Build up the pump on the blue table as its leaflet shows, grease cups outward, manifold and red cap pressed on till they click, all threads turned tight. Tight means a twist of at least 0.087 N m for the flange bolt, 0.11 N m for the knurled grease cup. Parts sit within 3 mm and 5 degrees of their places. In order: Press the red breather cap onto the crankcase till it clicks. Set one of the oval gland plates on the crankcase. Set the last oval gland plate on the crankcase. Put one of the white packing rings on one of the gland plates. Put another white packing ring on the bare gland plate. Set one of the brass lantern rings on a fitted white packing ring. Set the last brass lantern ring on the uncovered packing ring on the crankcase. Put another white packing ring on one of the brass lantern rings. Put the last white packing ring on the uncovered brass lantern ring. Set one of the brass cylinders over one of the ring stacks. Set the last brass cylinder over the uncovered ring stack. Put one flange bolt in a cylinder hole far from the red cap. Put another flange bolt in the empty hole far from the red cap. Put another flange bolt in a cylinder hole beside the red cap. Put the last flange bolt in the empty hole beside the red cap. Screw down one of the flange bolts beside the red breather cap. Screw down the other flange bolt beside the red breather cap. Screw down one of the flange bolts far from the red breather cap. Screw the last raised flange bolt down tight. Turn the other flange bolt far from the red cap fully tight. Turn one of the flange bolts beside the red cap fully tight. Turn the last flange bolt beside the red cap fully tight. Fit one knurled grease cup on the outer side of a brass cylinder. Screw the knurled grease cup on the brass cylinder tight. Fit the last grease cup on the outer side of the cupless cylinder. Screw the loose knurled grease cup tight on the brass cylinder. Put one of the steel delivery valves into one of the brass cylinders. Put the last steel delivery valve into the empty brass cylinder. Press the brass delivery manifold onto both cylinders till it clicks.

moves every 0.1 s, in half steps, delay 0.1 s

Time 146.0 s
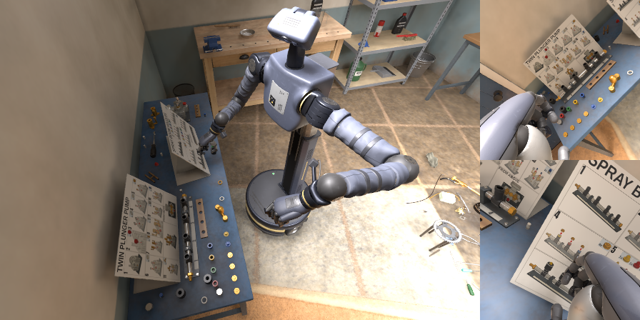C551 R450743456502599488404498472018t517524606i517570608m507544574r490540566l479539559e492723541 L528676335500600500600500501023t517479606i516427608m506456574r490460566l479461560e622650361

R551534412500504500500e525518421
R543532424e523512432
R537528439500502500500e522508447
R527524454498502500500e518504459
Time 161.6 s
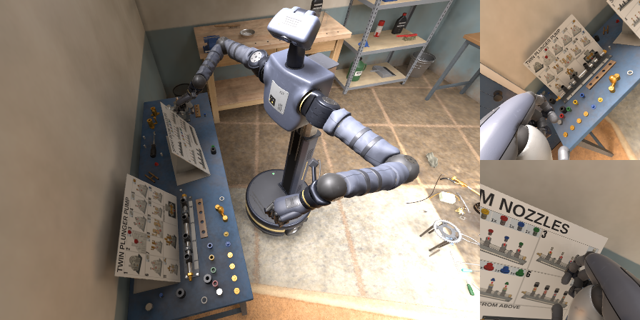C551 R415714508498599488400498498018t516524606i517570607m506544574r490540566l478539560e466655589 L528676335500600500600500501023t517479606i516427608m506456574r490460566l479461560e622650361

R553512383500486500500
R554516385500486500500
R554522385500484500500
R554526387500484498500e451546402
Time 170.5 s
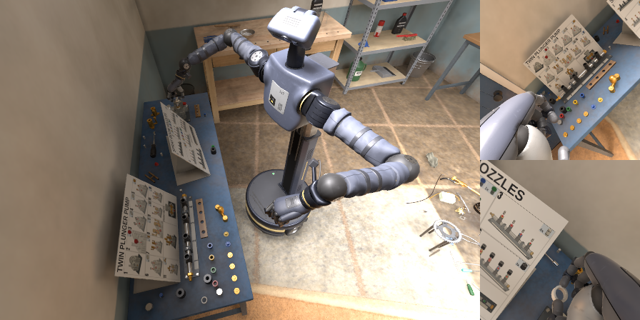C551 R392714555505599488411498454010t518529607i518563608m506545563r490542556l478542551e482644600 L528676335500600500600500501023t517479606i516427608m506456574r490460566l479461560e622650361

R461534586
R472550561
R484558532
R494556511
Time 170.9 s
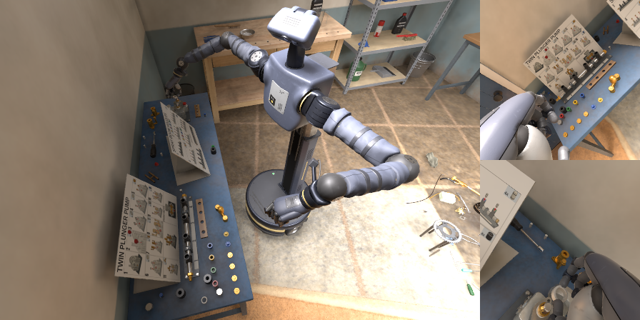C551 R386724569505599487411498455010t518529607i518563608m506545563r490542556l478542551e477648597 L527676335500600500600500501023t517479606i516427608m506456574r490460566l479461560e622650361

R500544502
R502532500
R502516500
hold
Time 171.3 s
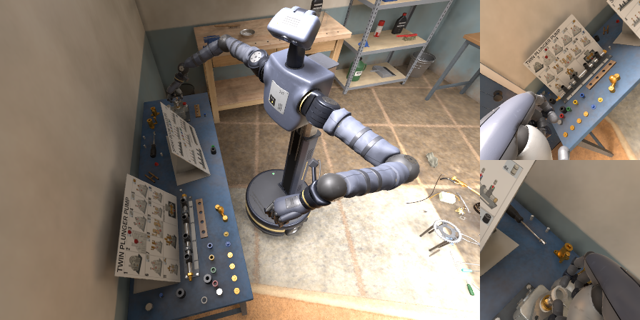C551 R386731569504599488411498455010t518529607i518563608m506545563r490542556l478542551e475650596 L528676335500600500600500501023t517479606i516427608m506456574r490460566l479461560e622650361

hold
hold
R500502500
R500506500
R500510500
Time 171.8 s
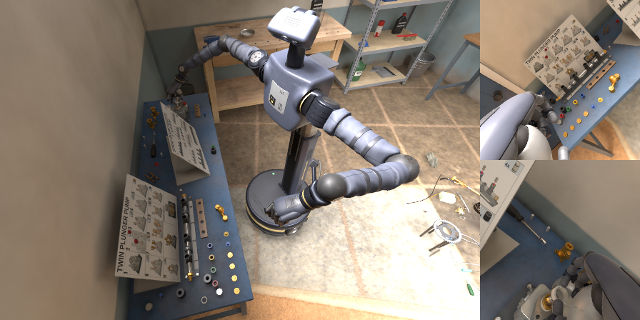C551 R386732569504599488411498455010t518529607i518563608m506545563r490542556l478542551e475650596 L528676335500600500600500501023t517479606i516427608m506456574r490460566l479461560e622650361

R500512500
R502512500
R502510500
R500510500
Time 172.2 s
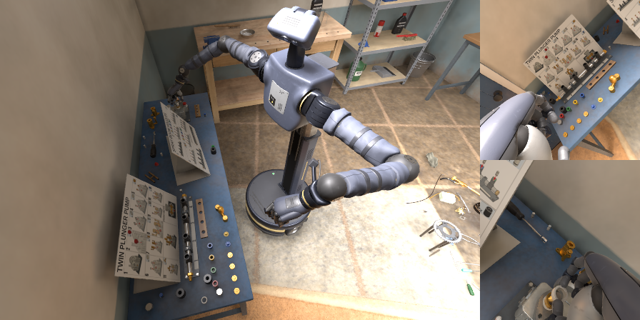C551 R386734569504599488411498455010t518529607i518563608m506545563r490542556l478542551e474651595 L527676335500600500600500501023t517479606i516427608m506456574r490460566l479461560e622650361

R500512502
R500512500
R500512500
R500510500
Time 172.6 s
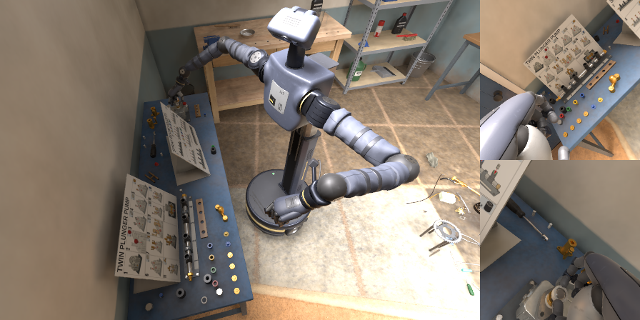C551 R386737569504599488411498455010t518529606i518564608m506545563r490542556l478542551e473652595 L527676335500600500600500501023t517479606i516427608m506456574r490460566l479461560e622650361

R500510500
R500508500
hold
hold
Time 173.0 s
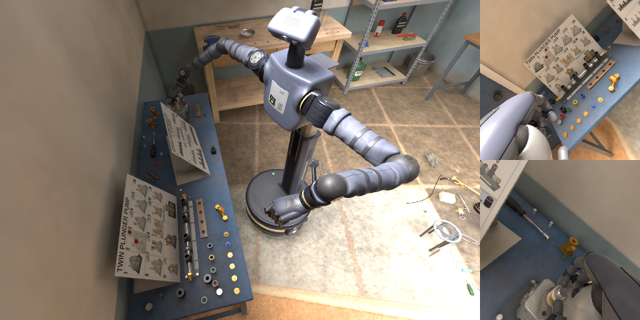C551 R386738569504599488411498455010t518529606i518564608m506545563r490542556l478542551e473653594 L527676335500600500600500501023t517479606i516427608m506456574r490460566l479461560e622650361

hold
Rt499502499i500497499
Rt499500500i500499500
Rt500498500i500502500
Rt500497501i500503500
Rt500495501i500504499
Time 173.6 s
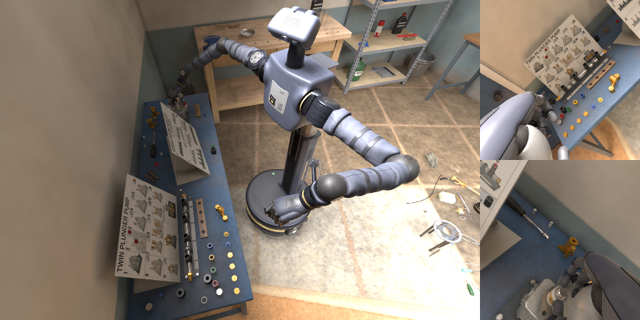C551 R386738569504599488411498455011t517528607i518565608m506545563r490542556l478542551e473653594 L528676335500600500600500501023t517479606i516427608m506456574r490460566l479461560e622650361

Rt500496500i500504500
Rt500498499m500499505r500500503l501498503
Ri499502500m500498507r500499504l501497504
R500492500m500498508r500500505l500499504
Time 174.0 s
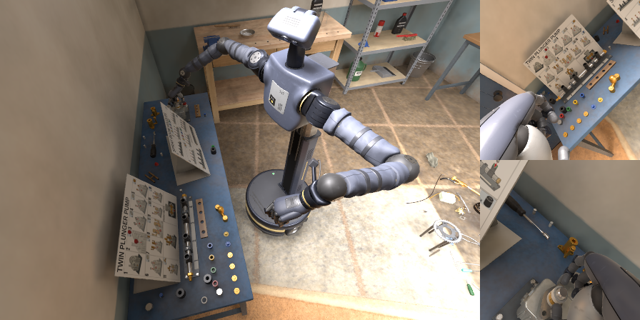C551 R386738569504599488411498455017t517524607i518569608m506544565r490542558l478541552e473653594 L528676335500600500600500501023t517479606i516427608m506456574r490460566l479461560e622650361

R500476500m500500506r500500504l501498503
R500464500m500501504r500500504l501498503
R500466500m500501503r500500502l501499503
R502478500r500500502l500500502
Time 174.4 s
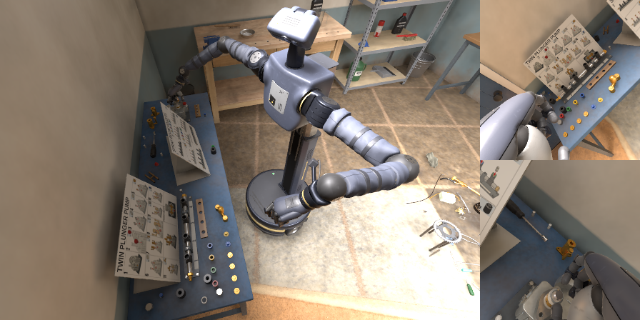C551 R386733569504599488411498455017t517524606i517570608m506543573r490541563l479538557e475650596 L527676335500600500600500501023t517479606i516427608m506456574r490460566l479461560e622650361

Rr500500502
Rl500500501
Rr500499501l500500501
Rr500499501
R503492493
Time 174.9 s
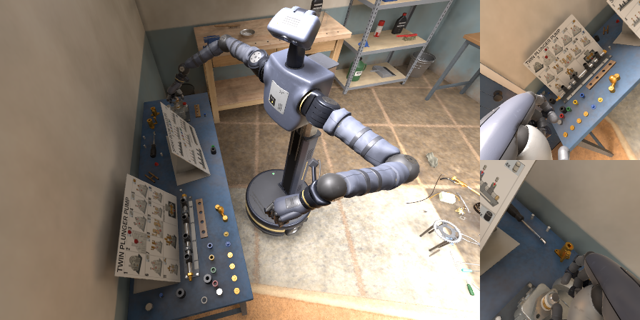C551 R386731569504599488411498455017t517524606i517570608m506543574r490541565l479539559e475650596 L527676335500600500600500501023t517479606i516427608m506456574r490460566l479461560e622650361

R510478480
R521460461
R535444440
R545432423500502500500
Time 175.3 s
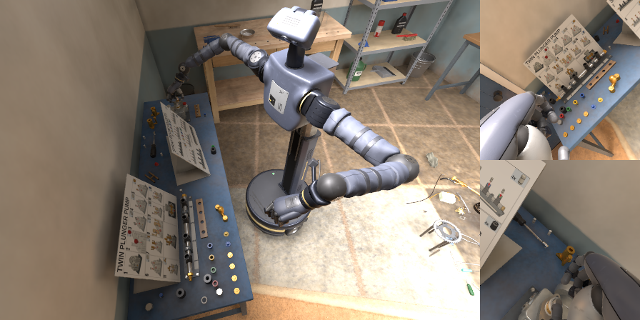C551 R389725563504599488411498455017t517524606i517570608m506543574r490541566l478539559e479646599 L527676335500600500600500501023t517479606i516427608m506456574r490460566l479461560e622650361

R549426412
R550424408500504500500
R550424408
R551426410
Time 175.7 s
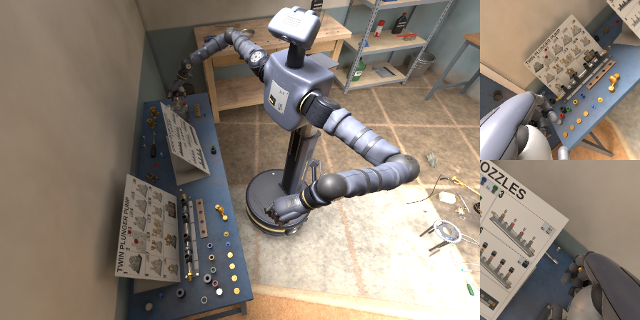C551 R399710545503599488410498457017t517524606i517570608m506543574r490541566l478539559e485641602 L528676335500600500600500501023t517479606i516427608m506456574r490460566l479461560e622650361

R550426408498504498500
R550428404
R544434399500502500500
R537442392500502500500
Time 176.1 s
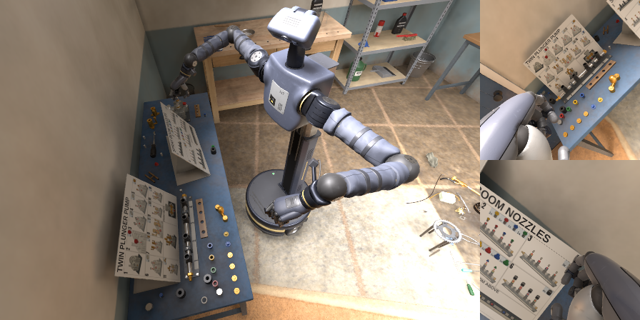C551 R410694525503599488409498459017t517524606i517570608m506543574r490541566l478539559e483642600 L528676335500600500600500501023t517479606i516427608m506456574r490460566l479461560e622650361

R529454384500504498500
R520466378500504498500
R511478375500504500500e398544413
R505486374500504500500
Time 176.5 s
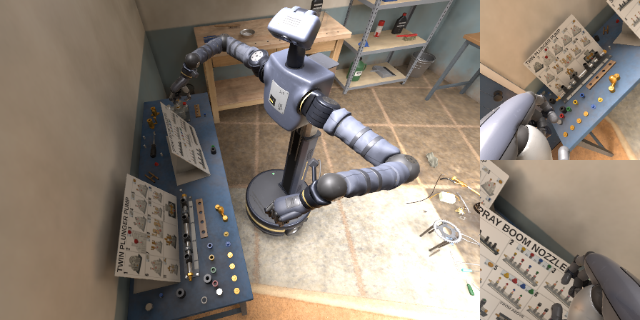C551 R415685500503599487408498461017t517524606i517570608m506543574r490541566l478539559e464652587 L528676335500600500600500501023t517479606i516427608m506456574r490460566l479461560e622650361

R501492375500504500500
R499500384
R497500398500502500500
R499500416
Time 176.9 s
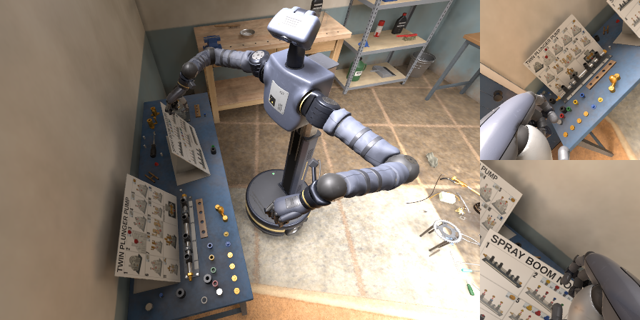C551 R415684474503599488407498464017t517524606i517570608m506543574r490541566l478539559e448658565 L527676335500600500600500501023t517479606i516427608m506456574r490460566l479461560e622650361

R498500433500502502500
R498500449
R501500463498502500500
R501500477
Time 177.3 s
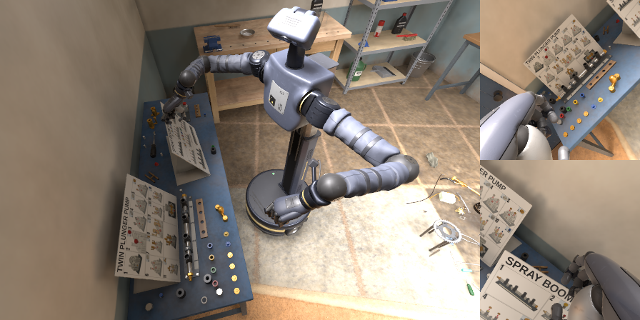C551 R415684461502599488406498465017t517524606i517570608m506543574r490541566l478539559e443660553 L528676335500600500600500501023t517479606i516427608m506456574r490460566l479461560e622650361

hold
hold
hold
hold
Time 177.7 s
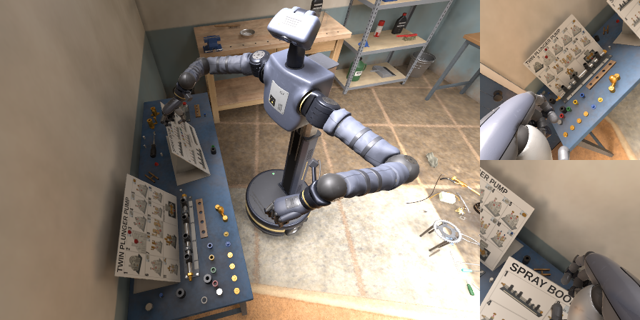C551 R415684459502599487406498465017t517524606i517570608m506543574r490541566l478539559e443660551 L527676335500600500600500501023t517479606i516427608m506456574r490460566l479461560e622650361

hold
B504500506
B512500517
B520501531
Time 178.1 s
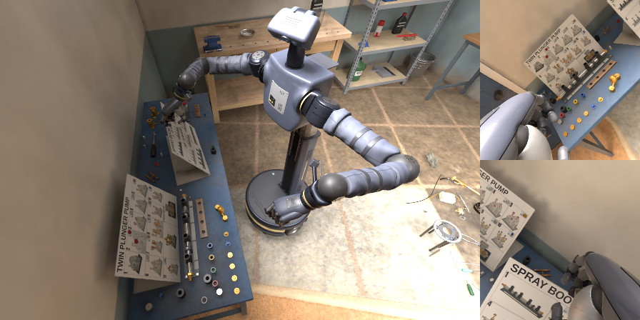C551 R414683456502599487407497464017t517524606i517570608m506543574r490541566l478539559e440660548 L529676334500600500600500503023t517479606i516427608m506456574r490460566l479461560e623650361

R494504493502500500500 L497504495 B528501543
R496504491 B535502552
L501502496 B542502561
R501500496 B546503569
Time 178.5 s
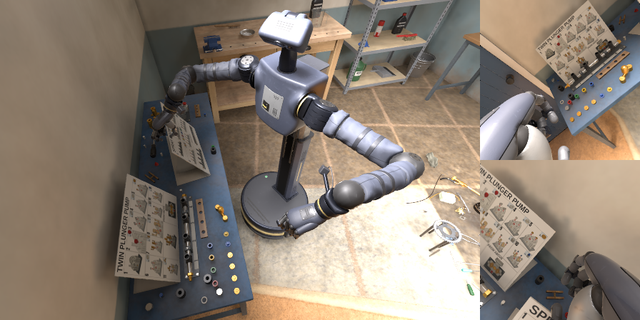C551 R408684425504599488413498450017t517524606i517570608m506543574r490541566l478539559e420660521 L540676322500600500598500518023t517479606i516427608m506456574r490460566l479461560e629650363

B550503574
B552504577
L502502498 B554504578
B553504578
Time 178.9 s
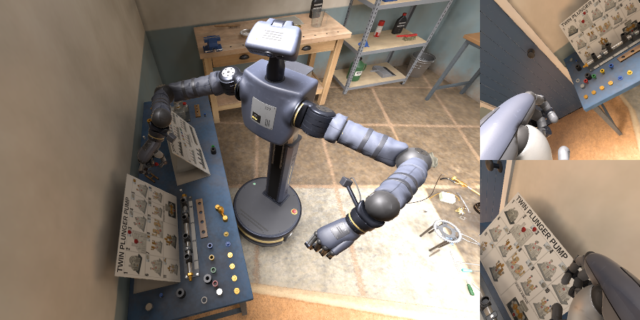C551 R408684379507599490427498432017t517524606i517570608m506543574r490541566l478539559e398660475 L560676309500600500592500540023t517479606i516427608m506456574r490460566l479461560e637650369

B551504574
B548503570
B544503562
B538502555
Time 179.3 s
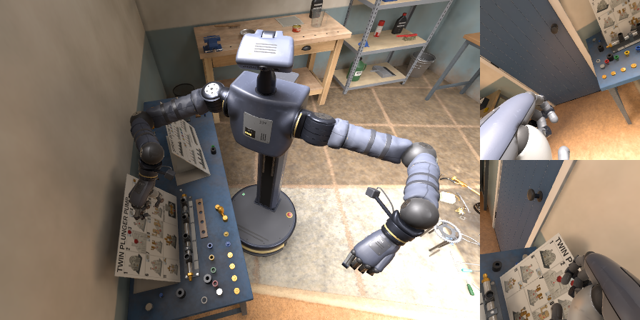C551 R417684337509599491443498418017t517524606i517570608m506543574r490541566l478539559e387660429 L580676299500600500582500558023t517479606i516427608m506456574r490460566l479461560e643650375

L500498502 B531502545
B523501533
R499496506 B515501521
L497496505 B506501509
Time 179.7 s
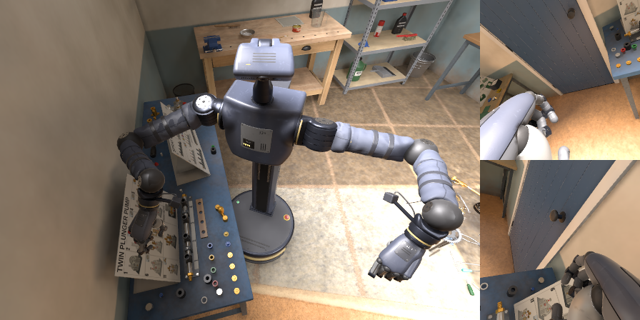C551 R425684316510599493452498412017t517524606i517570608m506543574r490541566l478539559e386660405 L591677296500600500575500566023t517479606i516427608m506456574r490460566l479461560e646650378

R497498507
R497498507
hold
hold
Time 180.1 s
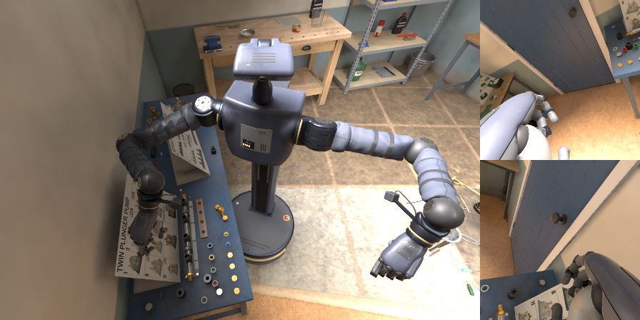C551 R425683317510599492452498412017t517524606i517570608m506543574r490541566l478539559e385660405 L591676297500600500575500566023t517479606i516427608m506456574r490460566l479461560e646650378

hold
hold
hold
hold
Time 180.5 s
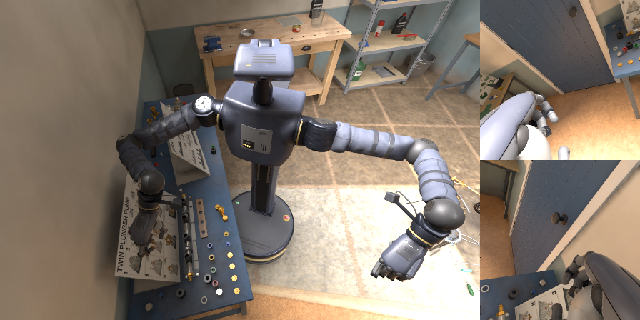C551 R425684316510599492452498412017t517524606i517570608m506543574r490541566l478539559e385660405 L591676297500600500575500566023t517479606i516427608m506456574r490460566l479461560e646650378

hold
hold
R507516494 B500500500
R516536489
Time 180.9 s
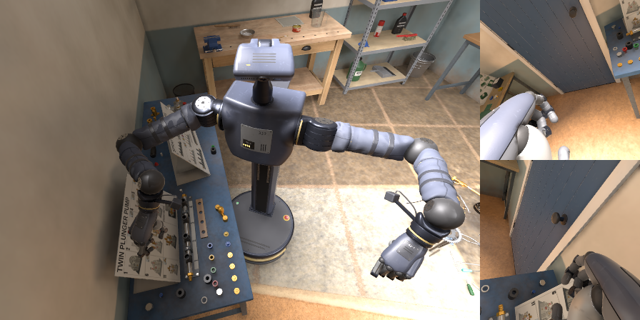C551 R425685316510599492452498412017t517524606i517570608m506543574r490541566l478539559e386660404 L591676297500600500575500566023t517479606i516427608m506456574r490460566l479461560e646650378

R529560480
R536578474500502500500
R545594468
R548602466500502500500
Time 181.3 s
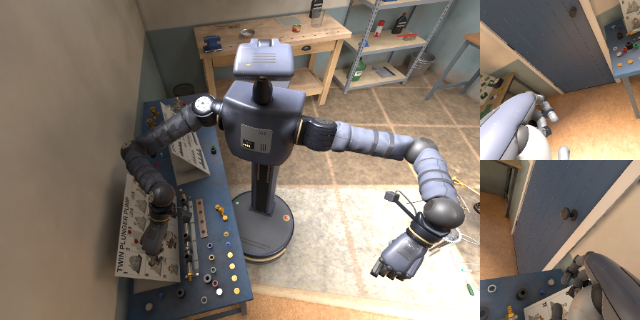C551 R433700311510599493451498413017t517524606i517570608m506543574r490541566l478539559e390668399 L591676297500600500575500566023t517479606i516427608m506456574r490460566l479461560e646650378

R548604466e538546466
R548604466498502500500e540544467
R548604466498504500500
R548604468
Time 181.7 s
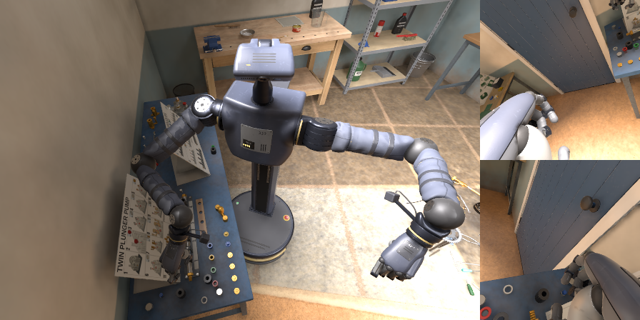C551 R443723303510599492450498413017t517524606i517570608m506543574r490541566l478539559e399678392 L591676297500600500575500566023t517479606i516427608m506456574r490460566l479461560e646650378

R546598468
R543592471
R537582474498502500500e548534476
R530572477e543526479
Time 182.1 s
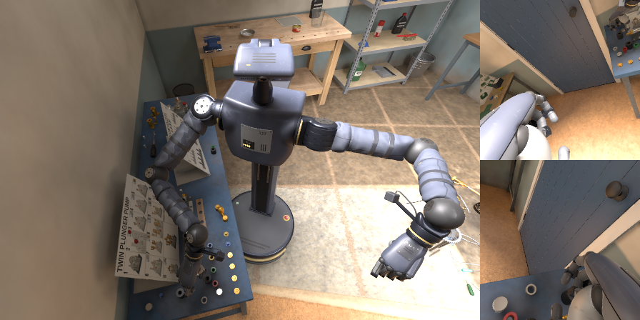C551 R452743297510599493449498414017t517524606i517570608m506543574r490541566l478539559e410688386 L591676297500600500575500566023t517479606i516427608m506456574r490460566l479461560e646650378

R523558481
R518548486500502500500
R511536494
R504526497
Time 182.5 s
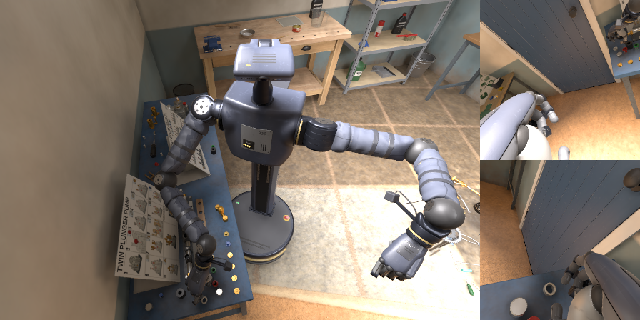C551 R457753294509599492448498414017t517524606i517570608m506543574r490541566l478539559e417692383 L591676297500600500575500566023t517479606i516427608m506456574r490460566l479461560e646650378

R500514500
hold
hold
R493510487
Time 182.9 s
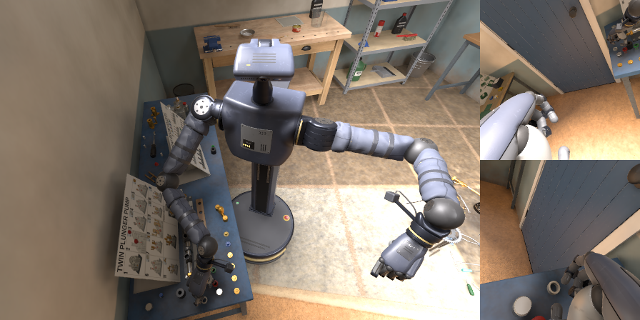C551 R457755294509599492448498414017t517524606i517570608m506543574r490541566l478539559e418693384 L591676297500600500575500566023t517479606i516427608m506456574r490460566l479461560e646650378

R485522475
R486534472500498500500
R490538480
R494536491
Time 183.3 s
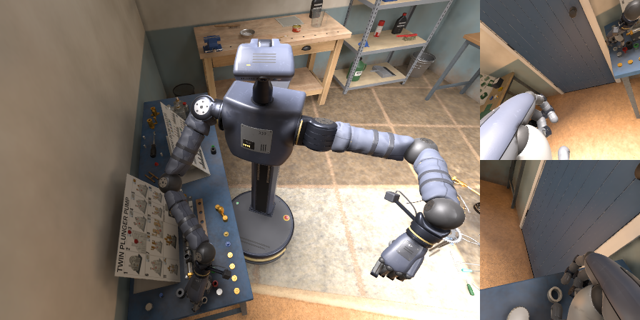C551 R454762289509599493449498414017t517524606i517570608m506543574r490541566l478539559e422694382 L591676297500600500575500566023t517479606i516427608m506456574r490460566l479461560e646650378

R498526498
hold
R500504502
R500500500
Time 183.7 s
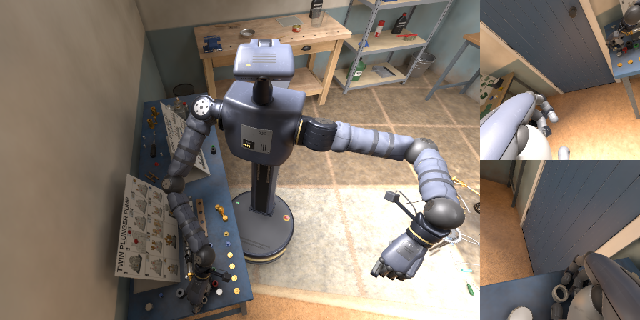C551 R454765288509599492449498414017t517524606i517570608m506543574r490541566l478539559e423695382 L591676297500600500575500566023t517479606i516427608m506456574r490460566l479461560e646650378

hold
Rt500504500i500496500
Rt500509500i501492500
Rt500502499i500498499m500500499r500500499
Rt501500500i500497500m500501500r500500501
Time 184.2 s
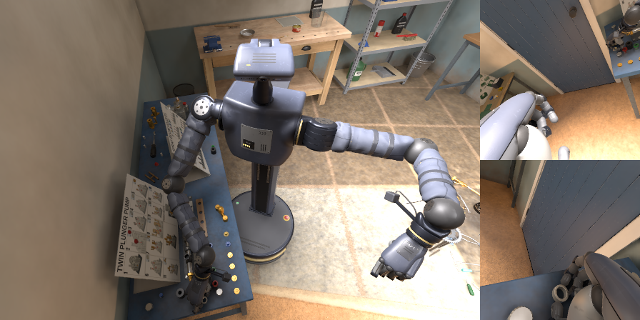C551 R454765288509599492449498414010t517529607i517565608m506543574r490541566l478539559e424696382 L591676297500600500575500566023t517479606i516427608m506456574r490460566l479461560e646650378

Rt500497499i500498499r500499500
Rt500501499i501495498m500500498r500500498l501501498
Rt500503499i501495498m500500497r500500497
Rt500504499m500500497r500500497l501501497
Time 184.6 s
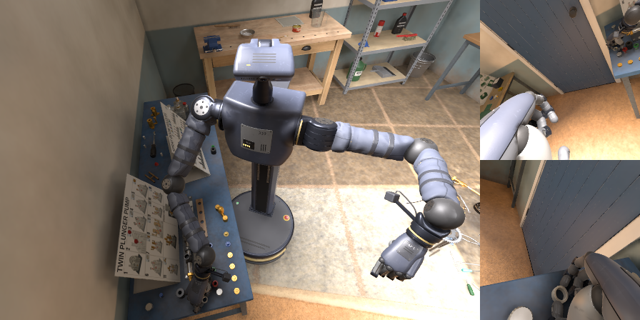C551 R454765288509599492449498414011t517527606i518563607m506544573r490540565l479539558e424696382 L591676297500600500575500566023t517479606i516427608m506456574r490460566l479461560e646650378

Rt500504499i500496499m500500497r500500497
Rm500500497r500500497l500500498
Ri501495499m500500497r500500497l500500498
R500498500m500500497r500500497l500500498
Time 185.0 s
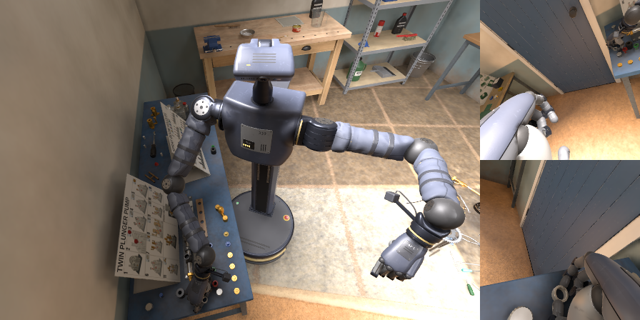C551 R454765288509599492449498414009t517529606i518563607m506544569r490540561l479540555e424696382 L591676297500600500575500566023t517479606i516427608m506456574r490460566l479461560e646650378

R500482500e489488498
R500466500m500500497r500501497l500501498e483482497
R498464500
R498470500m500500497l500501498
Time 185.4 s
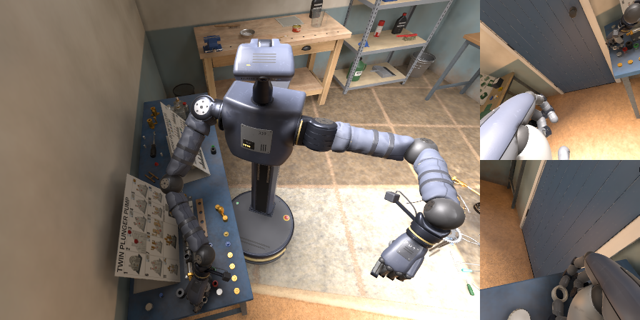C551 R454761288509599492449498414009t517529606i518563608m506544565r490541558l479540553e421693381 L591676297500600500575500566023t517479606i516427608m506456574r490460566l479461560e646650378

R500482500
Rm500501498r499501499l500501499
hold
hold
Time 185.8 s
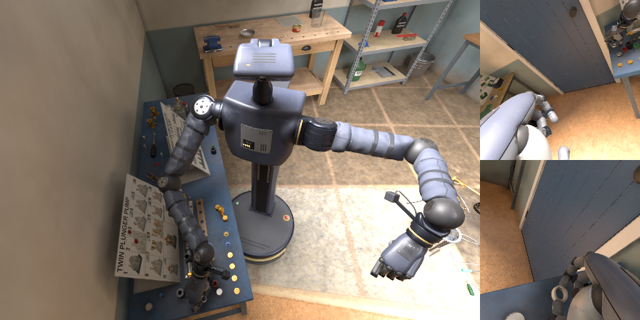C551 R454758288509599492449498414010t517529606i518563608m506545563r490542557l478542551e420692381 L591676297500600500575500566023t517479606i516427608m506456574r490460566l479461560e646650378

R492484512r500502499
R481462524
R467436539500498500500
R460416551500496500500e425464540
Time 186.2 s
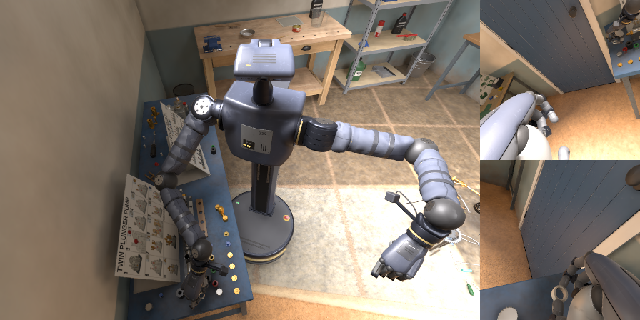C551 R450750293509599492450498414010t517529606i518563608m506545562r490543556l478542551e413690385 L592676297500600500575500566023t517479606i516427608m506456574r490460566l479461560e646650378

R453402561500496500500e418454548
R450398565502496500500e421450553
R450396565502496500500e428448556
R450394565502496500500e434446558
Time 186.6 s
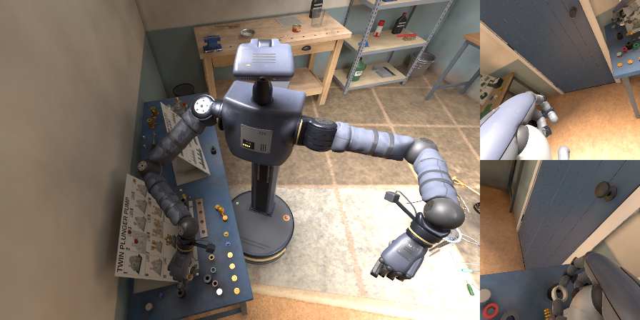C551 R440729306509599492452497412010t517530606i518563608m506545562r490543556l478542551e397680396 L591676297500600500575500566023t517479606i516427608m506456574r490460566l479461560e646650378

R451394567502496500500e441446561
R450394565502496500500e445442562
R450398563502494500500e452442565
R451400561e458444566
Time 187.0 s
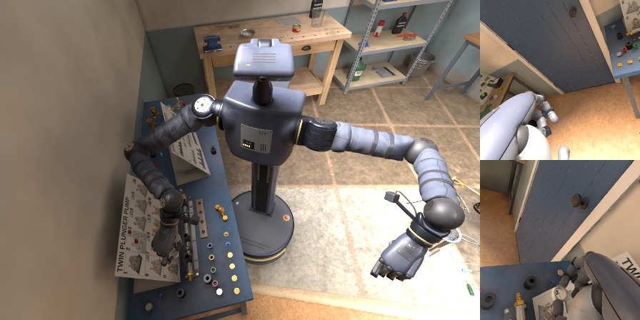C551 R430707320510599492455497411010t517530606i518563608m506545562r490543556l478542551e386668409 L591676297500600500575500566023t517479606i516427608m506456574r490460566l479461560e646650378

R458410556502496500500e467450560
R463420550
R469434539502498500500
R474448532500498500500
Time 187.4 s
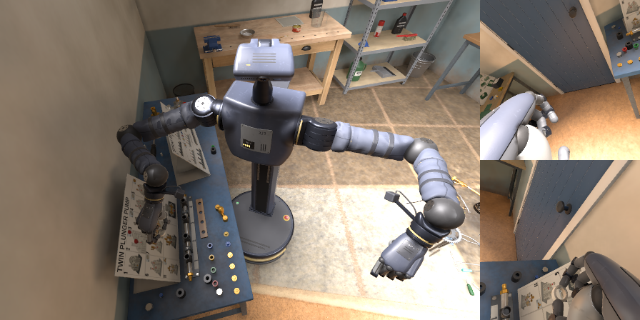C551 R422690331510599493456498410010t517530606i518563608m506545562r490543556l478542551e380659421 L591676297500600500575500566023t517479606i516427608m506456574r490460566l479461560e646650378

R482462524
R489474515500498500500
R493486507
hold
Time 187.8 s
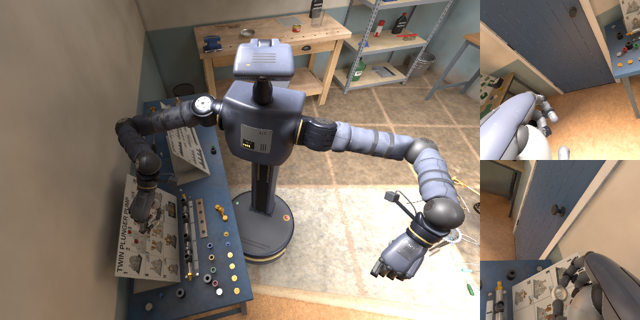C551 R419684335510599492458497410010t517530606i518563608m506545562r490543556l478542551e379656425 L591676297500600500575500566023t517479606i516427608m506456574r490460566l479461560e646650378

hold
hold
B498500499
B493500497
B486500494
